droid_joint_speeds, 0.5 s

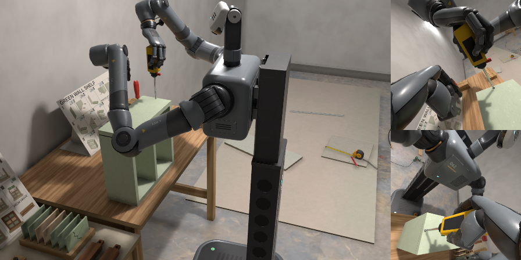R joints 64 57 -14 117 135 -105 -60, 396 -98 484, 18 20 -96, -81 58 -3, 39, tips 16 19 123, 26 71 125, 6 77 125, -14 63 120. L joints 54 35 -20 114 92 -82 -8, 494 -33 431, -5 -31 -95, -13 95 -30, 0, tips 23 -44 81, 23 -47 124, 6 -44 75, -13 -40 67. Torso joints 682. Base. Camera -254 1461 1092, 26 -84 -48, -96 -28 -1

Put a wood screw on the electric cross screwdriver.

[-0.01, 0.00, 0.00, 0.01, 0.00, 0.00, 0.00, 0.75, 0.000, 0.000, 0.000, 0.000, 0.000, 0.000, 0.000, 0.000, 0.000, 0.000, -0.006, -0.002, 0.00, 0.00, 0.00, 0.00, 0.00, 0.00, 0.00, 1.00, 0.000, 0.000, 0.000, 0.000, 0.000, 0.000, 0.000, 0.000, 0.000, 0.000, 0.000, 0.000, 0.000, 0.000, 0.000, 0.000]
